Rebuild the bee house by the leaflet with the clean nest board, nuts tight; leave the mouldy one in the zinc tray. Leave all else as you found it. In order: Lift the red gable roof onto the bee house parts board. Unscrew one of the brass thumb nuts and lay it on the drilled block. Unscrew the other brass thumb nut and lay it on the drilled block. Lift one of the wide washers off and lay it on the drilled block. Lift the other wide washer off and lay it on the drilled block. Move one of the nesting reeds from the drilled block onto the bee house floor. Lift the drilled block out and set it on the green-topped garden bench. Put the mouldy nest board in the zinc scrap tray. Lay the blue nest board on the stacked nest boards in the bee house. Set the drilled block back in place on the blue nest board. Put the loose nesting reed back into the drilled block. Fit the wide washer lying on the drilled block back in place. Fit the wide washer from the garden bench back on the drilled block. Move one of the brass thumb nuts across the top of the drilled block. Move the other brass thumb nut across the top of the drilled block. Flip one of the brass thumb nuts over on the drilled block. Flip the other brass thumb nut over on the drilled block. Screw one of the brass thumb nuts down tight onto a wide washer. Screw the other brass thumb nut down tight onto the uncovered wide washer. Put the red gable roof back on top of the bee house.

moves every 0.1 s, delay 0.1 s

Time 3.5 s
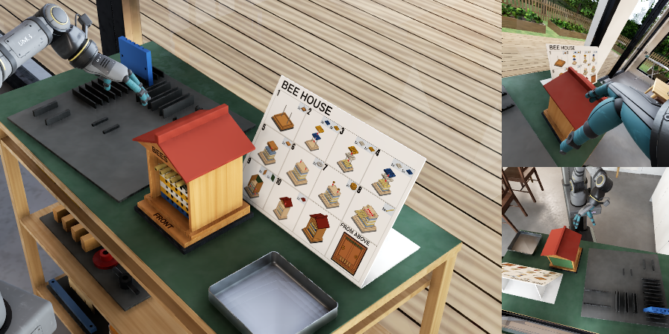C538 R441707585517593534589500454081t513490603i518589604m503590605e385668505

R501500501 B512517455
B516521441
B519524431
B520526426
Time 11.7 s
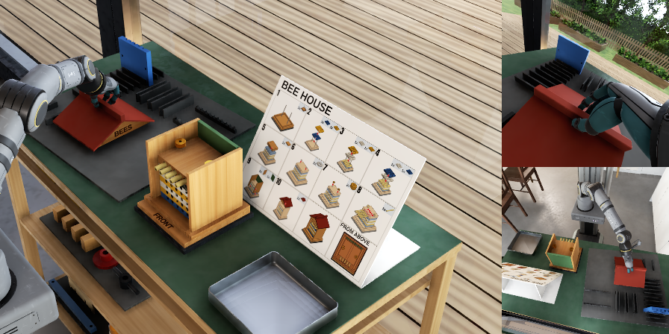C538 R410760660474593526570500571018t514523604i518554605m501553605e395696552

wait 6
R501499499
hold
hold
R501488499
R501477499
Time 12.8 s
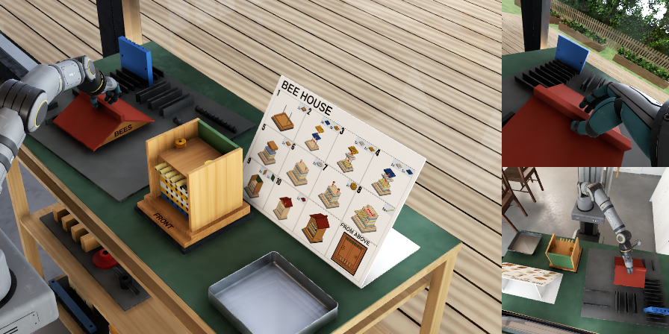C538 R411760660474593526570500571027t513520604i518559606m503559605e395696552

R501468499
R501468499e503494495
R501478499e504497496
Re503499498
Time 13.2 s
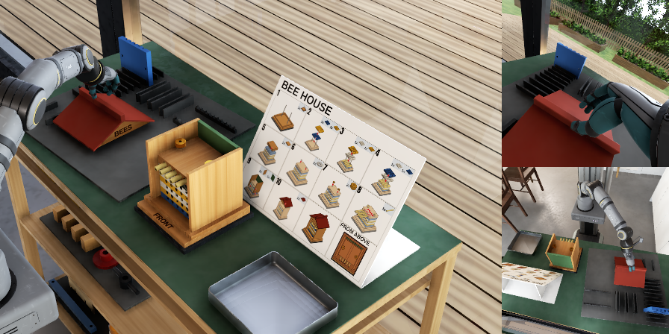C538 R411752660474593526570500571027t513520604i518559606m503559605e395693551

hold
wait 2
Rt500499500i500501500
Rt500493501i499509501m500494497
Rt500482501i497520501m501482482
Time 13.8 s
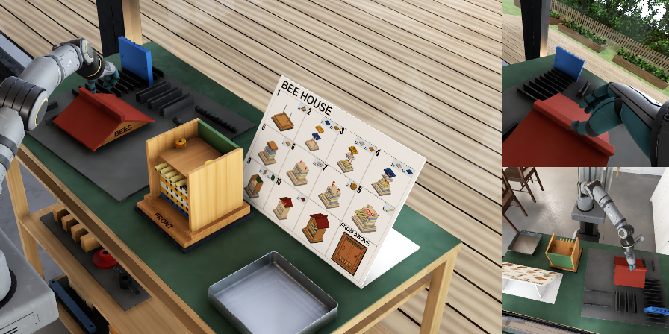C538 R411749660474593526570500571027t513519604i518559606m503559605e396693550

Rt500475500i496526499m502480469
Rt500476498i496521497m502485464
Ri497512497m501494476
Rm500499488
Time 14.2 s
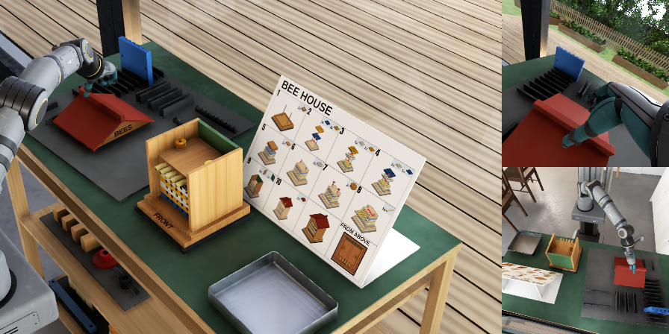C538 R411749660474593526570500571055t513494605i514586605m505537571e396693550

Rm500500495
hold
R504495495499500500500t500505501i500494501
R511487486498501499500t500511501i500488501
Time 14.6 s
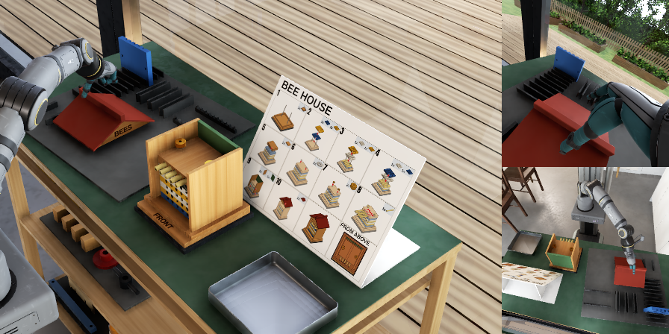C538 R411749660474593526570500571061t513490603i513589604m505537563e396693550

R519477474496501497500t500513501i500489501
R527469462495502496500t500512500i500488500
R532464455494502495500t500511500i500494500
R534461452494502495500t500505500i500495500
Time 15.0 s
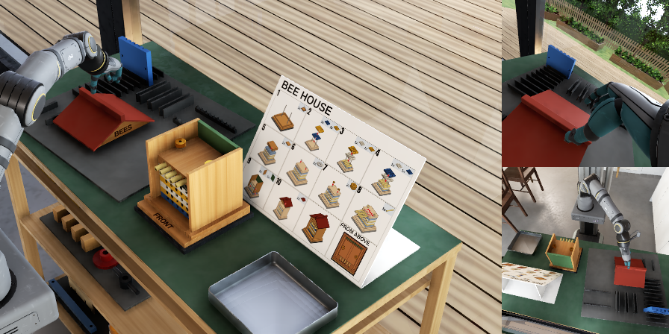C538 R418741651477595523571500570039t513504605i513574605m505537563e397687545

R535461451493502494500t500506500i500495500
R535461451493502494500t500507500i500491500m500500499
R537465450493502494500t499500500i500498500
R539472448493502495500t500503500i500495500
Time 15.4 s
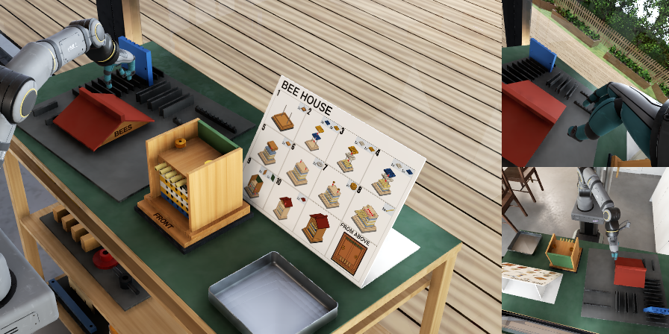C538 R430728634485597516573500568027t513512605i513567605m505537562e397677532

R541481446493502495500t500503500i500497500
R542492444493502495500
R543501444494502495500t500501500i500499500
R543509445495502496500t501512498i501487498m500500499
